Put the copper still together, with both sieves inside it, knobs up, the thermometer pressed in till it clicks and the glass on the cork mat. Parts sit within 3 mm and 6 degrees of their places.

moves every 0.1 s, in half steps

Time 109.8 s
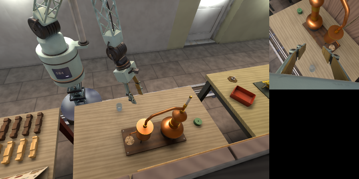C550 R512683387537590478448500414080e449496425

R424578536
R426580536502502504500
R426582534502502504500
R428582534
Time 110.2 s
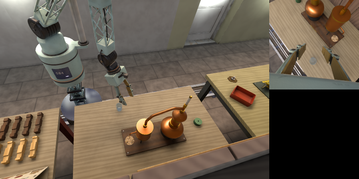C550 R495702395535591478447500415080e458507418

R430584534502502504500
R438580529502502504500
R451576523
R465562516
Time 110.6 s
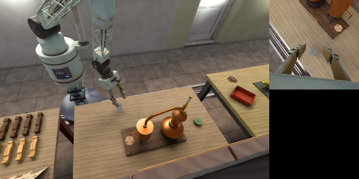C550 R482719401534592479446500416080e469524409

R480544509
R492526504
hold
hold
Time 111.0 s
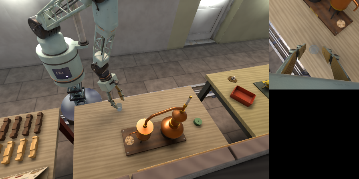C550 R479725402534592479446500416080e473532406

R498498500500500502500
hold
hold
R500508500
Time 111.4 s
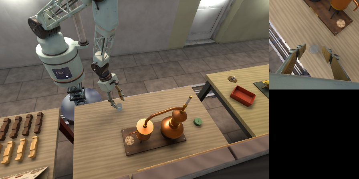C550 R479725402533592479446500416080e472532407

R500518500
R500532500
R500538500
R500540500
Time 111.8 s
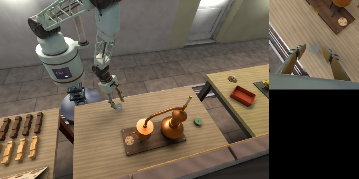C550 R479731403532592479446500416080e476538405

R502534498
R500526500
R500520500502500500467
R498512500
